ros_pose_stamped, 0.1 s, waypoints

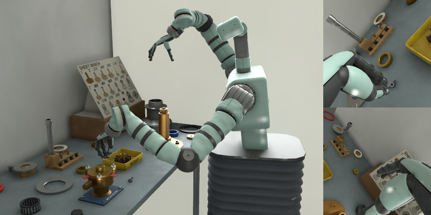R 404 1 442, 0 0 -100, 100 0 0, 81, tips 13 -10 103, 18 89 104, 3 90 105. L 565 337 105, 0 0 -100, -95 32 0, 5, tips 13 -27 105, 18 -43 106, 4 -47 106. Base. Camera 63 1647 667, 20 -95 -26, -98 -20 -1
right_pose: {position: {x: 0.4037, y: 0.0011, z: 0.4420}, orientation: {x: 0.707, y: 0.707, z: 0.000, w: 0.000}}
right_gripper: {position: 0.0806}
right_thumb: {thumb_x: 0.0126, thumb_y: -0.0103, thumb_z: 0.1033}
right_index: {index_x: 0.0178, index_y: 0.0890, index_z: 0.1043}
right_middle: {middle_x: 0.0034, middle_y: 0.0896, middle_z: 0.1053}
left_pose: {position: {x: 0.5652, y: 0.3372, z: 0.1049}, orientation: {x: -0.582, y: 0.813, z: -0.002, w: 0.001}}
left_gripper: {position: 0.0051}
left_thumb: {thumb_x: 0.0125, thumb_y: -0.0275, thumb_z: 0.1047}
left_index: {index_x: 0.0183, index_y: -0.0432, index_z: 0.1058}
left_middle: {middle_x: 0.0038, middle_y: -0.0471, middle_z: 0.1058}
base: {forward: 0.0000, left: 0.0000, turn_left: 0.000}

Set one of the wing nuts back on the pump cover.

right_pose: {position: {x: 0.4037, y: 0.0009, z: 0.4420}, orientation: {x: 0.707, y: 0.707, z: -0.001, w: 0.000}}
left_pose: {position: {x: 0.5611, y: 0.3553, z: 0.1268}, orientation: {x: -0.588, y: 0.809, z: -0.001, w: -0.001}}
left_gripper: {position: 0.0000}
left_thumb: {thumb_x: 0.0135, thumb_y: -0.0389, thumb_z: 0.1012}
left_index: {index_x: 0.0175, index_y: -0.0381, index_z: 0.1039}
left_middle: {middle_x: 0.0036, middle_y: -0.0430, middle_z: 0.1036}
base: {forward: 0.0001, left: -0.0001, turn_left: -0.001}
